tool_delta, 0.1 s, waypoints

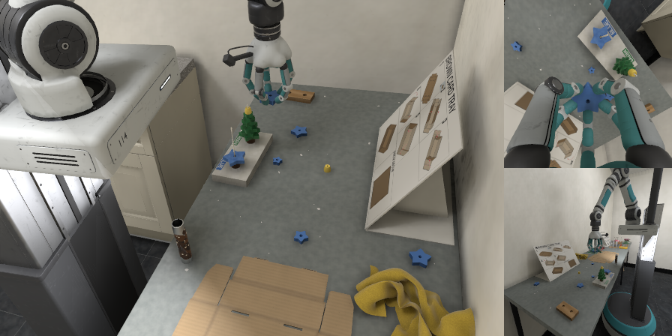R 7 535 923, 0 100 0, 46 0 89, 35, tips 0 -26 146, 24 -8 146, 15 21 146, -15 21 146, -25 -8 146. Base. Camera 1568, -5 64 77, 100 7 0

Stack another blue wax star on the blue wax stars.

R517489499500500526485t500503499i495502498m498494498r503496498l505502498 B500499500
